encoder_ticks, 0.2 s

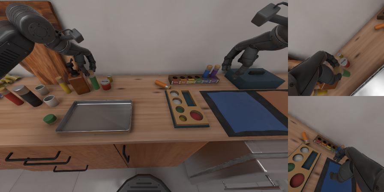R joints 133 68 -90 109 -93 90 -135, 470 -330 221, 0 0 -100, 100 -9 0, 42, tips 15 18 124, 23 75 126, 7 75 125, -10 40 66, -22 39 60. L joints 105 53 -68 97 77 -86 33, 557 260 170, 0 0 -100, -99 17 0, 22, tips 16 -27 124, 23 -63 125, 6 -64 125, -10 -43 56, -22 -42 51. Torso joints 205. Base. Head 0 37. Camera 145 0 410, 71 0 -71, 0 -100 0
3559,2819,1020,3284,985,3074,512,42,15,18,124,23,75,126,7,75,125,-10,40,66,-22,39,60,3237,2656,1270,3155,2926,1075,2420,22,16,-27,124,23,-63,125,6,-64,125,-10,-43,56,-22,-42,51,205,0,0,2048,2048,2472

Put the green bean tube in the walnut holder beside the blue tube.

3559,2820,1020,3284,986,3075,513,42,15,18,125,23,75,126,7,75,125,-10,40,66,-21,39,60,3247,2645,1269,3150,2918,1060,2442,7,17,-40,121,22,-58,124,6,-58,123,-11,-42,56,-21,-41,52,205,0,0,2048,2048,2472
